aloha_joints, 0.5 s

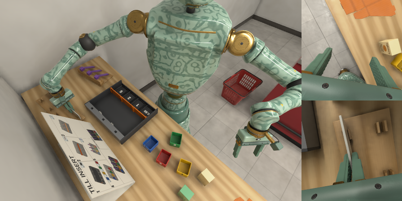R joints 36 64 -38 65 115 -88 -58, 442 -526 36, 9 27 -96, 95 -31 0, 4. L joints 36 71 -34 123 92 -108 100, 433 388 175, 31 13 -94, 41 -91 1, 80. Torso joints 369. Base. Camera 812 89 857, -58 -20 -79, -34 94 2
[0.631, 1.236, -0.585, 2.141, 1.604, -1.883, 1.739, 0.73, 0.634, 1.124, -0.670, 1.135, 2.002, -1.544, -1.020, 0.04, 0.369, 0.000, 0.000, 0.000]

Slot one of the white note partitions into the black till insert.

[0.630, 1.237, -0.585, 2.141, 1.603, -1.882, 1.739, 0.73, 0.644, 1.156, -0.667, 1.180, 2.026, -1.572, -0.978, 0.00, 0.369, 0.000, 0.000, 0.000]
